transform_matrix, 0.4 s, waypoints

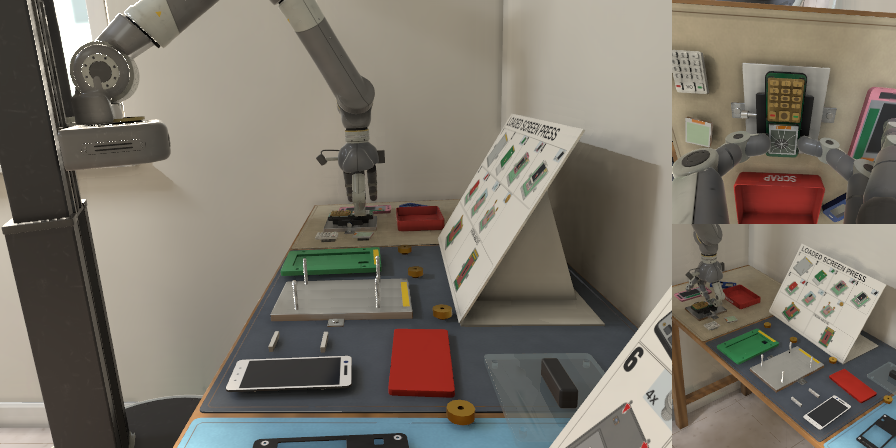R 598 -49 35, 0 0 -100, 41 91 0, 31, tips 0 -28 159, 30 124 157, 0 26 161, -30 124 157. Camera 146 -1203 326, 31 92 -25, 94 -33 -6
matrix: -0.913 0.408 0.000 0.598 0.408 0.913 0.000 -0.049 0.000 0.000 -1.000 0.035; gripper: 0.031; thumb: 0.000 -0.028 0.159; index: 0.030 0.124 0.157; middle: 0.000 0.026 0.161; ring: -0.030 0.124 0.157

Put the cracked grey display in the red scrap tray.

matrix: -0.913 0.408 0.000 0.598 0.408 0.913 0.000 -0.049 0.001 0.000 -1.000 0.037; gripper: 0.013; thumb: 0.000 -0.025 0.156; index: 0.030 0.111 0.168; middle: 0.000 0.020 0.157; ring: -0.030 0.111 0.168
